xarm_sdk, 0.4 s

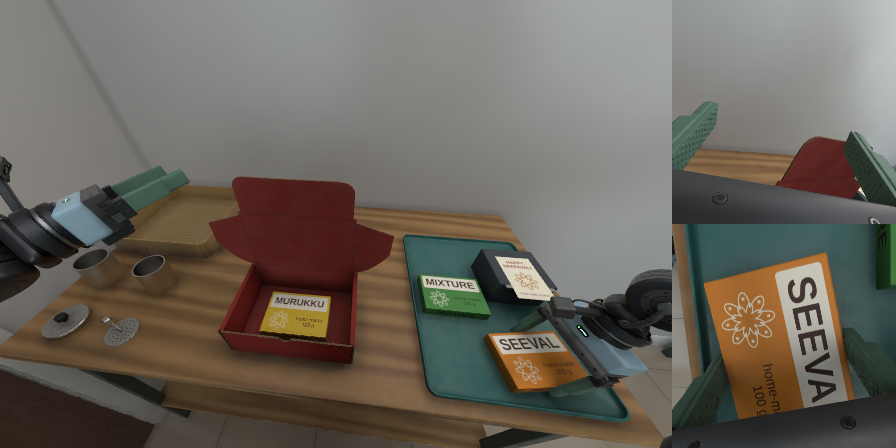R 334 -401 31, 1 31 -95, 100 -4 0, 94. L 542 230 330, 73 -68 12, -68 -68 26, 110. Base. Camera 206 -7 499, 76 -7 -65, -9 -100 0
right.set_servo_cartesian([333.8, -400.9, 30.8, -179.7, -18.1, 87.3])
right.set_gripper_position(727)
left.set_servo_cartesian([542.0, 229.6, 330.3, 64.1, -73.5, 71.9])
left.set_gripper_position(850)
base.move(0.0, 0.0, 0.0)

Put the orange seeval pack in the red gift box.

right.set_servo_cartesian([336.3, -388.2, 117.0, -180.0, -18.0, 87.4])
right.set_gripper_position(706)
left.set_servo_cartesian([541.8, 229.8, 330.5, 64.1, -73.5, 71.9])
base.move(0.1, 0.0, 0.0)
